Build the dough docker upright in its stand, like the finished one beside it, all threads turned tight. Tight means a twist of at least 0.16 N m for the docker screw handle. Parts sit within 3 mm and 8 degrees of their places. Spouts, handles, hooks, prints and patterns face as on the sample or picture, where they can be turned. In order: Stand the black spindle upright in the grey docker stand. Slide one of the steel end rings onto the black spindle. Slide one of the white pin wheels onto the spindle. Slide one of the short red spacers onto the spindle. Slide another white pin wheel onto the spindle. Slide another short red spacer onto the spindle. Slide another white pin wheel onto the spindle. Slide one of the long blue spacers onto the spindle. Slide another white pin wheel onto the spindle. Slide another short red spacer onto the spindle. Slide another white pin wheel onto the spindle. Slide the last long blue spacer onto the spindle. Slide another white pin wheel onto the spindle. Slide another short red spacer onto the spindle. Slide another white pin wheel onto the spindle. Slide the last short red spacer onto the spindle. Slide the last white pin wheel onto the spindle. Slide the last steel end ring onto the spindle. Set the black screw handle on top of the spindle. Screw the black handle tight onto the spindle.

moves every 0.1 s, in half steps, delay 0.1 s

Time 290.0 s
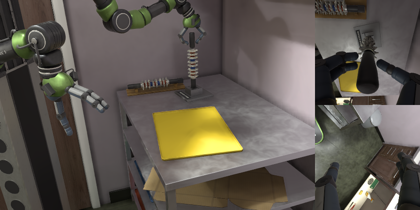C522 R444581443554582482578443475126t500425646i512574647m488574647e346539474 L538581649499600499597501526030t500524629i512477630m488476630e453539594

L497498496501560498500t500499500i500501500m500501500
L496500498500614500500t500499498i500500498m500499499
L496500498500644500500t500497496i500502497m500500498
L500498500498656499500t500495496m500502498
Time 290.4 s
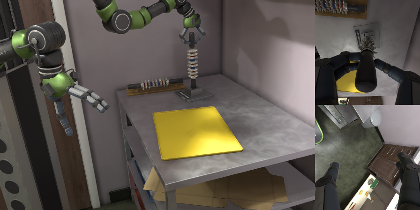C522 R444581443554582482578443475126t500425646i512574647m488574647e346539474 L538581649499600500600501506023t500520629i512481631m488480630e453538596

L501496498499658497500t500494498i500505499m500504499
L501494498497660496500m500504499
L499494497496660498500
L497494496496632498500t500498499i500502499m500502499
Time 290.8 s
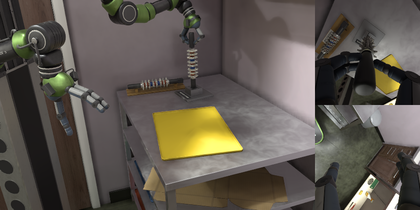C522 R444581443554582482578443475126t500425646i512574647m488574647e346539474 L539582649499600501561502421020t500518628i512482630m488481630e463527608

L498494495496582498500t500500499i500500499m500500499
L497494496498512499500t500501499i500499499m500499499
L496496498500440500500t500502499i500498500m500498500
L496496498500386500500t500503499i500497500m500496500
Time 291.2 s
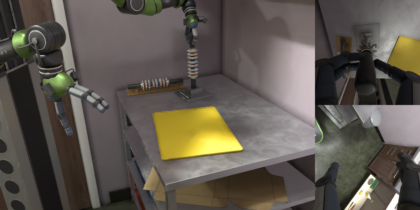C522 R444581443554582482578443475126t500425646i512574647m488574647e346539474 L539582649500600500525500403022t500520628i512481630m488480629e467523610

L496496498500356500500t500504500i500495500m500495500
L497496496499346497500t500506501i500494500m500495500
L499496497499342497500t500505502m500496501
L499496497499342497500t500500501i500501501m500502501
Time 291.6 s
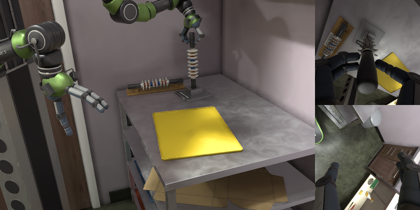C522 R444581443554582482578443474126t500425646i512574647m488574647e346539474 L538582649499600500585501448032t500525628i512476630m488475629e457534602

L499496497502342496500t500498501i500502501
L501496498502368496500t500493501i500508501m500508501
Lt500496500i500502500m500502500
L501496498502488496500t500497499i500502499m500502499
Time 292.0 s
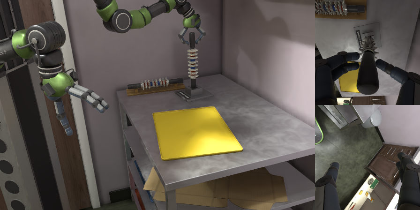C522 R444581443554582482578443475126t500425646i512574647m488574647e346539474 L538582649499600499598501519029t500524629i512477631m488477631e453538595

L497498496501560498500t500495497i500504498m500504498
L496498498500614500500t500493497i500506498m500506498
L496498498500644500500
L498496499499656497500
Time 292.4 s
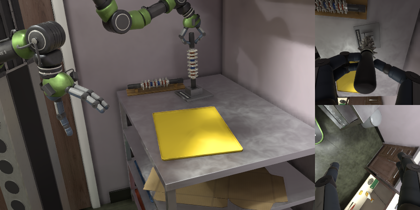C522 R444581443554582482578443475126t500425646i512574647m488574647e346539474 L538582649499600500600501496020t500519628i512481630m488481630e454537598

L499496497497658496500t500495498i500505499
L499496497497660496500m500505499
L499496497496660498500
L500496496496632498500t500497499i500502499m500502499
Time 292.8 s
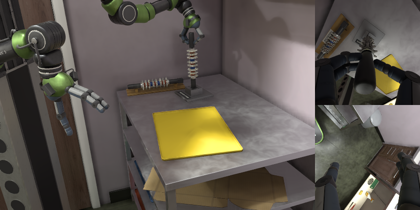C522 R444581443554582482578443475126t500425646i512574647m488574647e346539474 L538582649499600501561501421020t500519628i512482630m488482630e463527608

L498496495496584498500t500499500i500500499m500499500
L498496495498512499500t500501500i500499500m500498500
L496496498500440500500t500503500i500497500m500497500
L498496499500386500500t500504500i500496500m500496500
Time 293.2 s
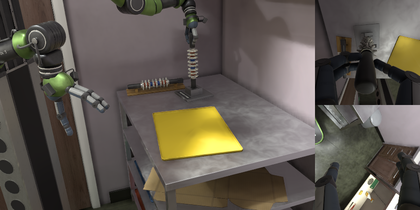C522 R444581443554582482578443475126t500425646i512574647m488574647e346539474 L539582649500600500522500402022t500519628i512481630m488480630e468522611

L496496498500356500500t500507500i500493500m500494500
L497496496499344497500t500506500
L499496497499342497500m500496500
L499498497499342497500t500498501i500502501m500502501
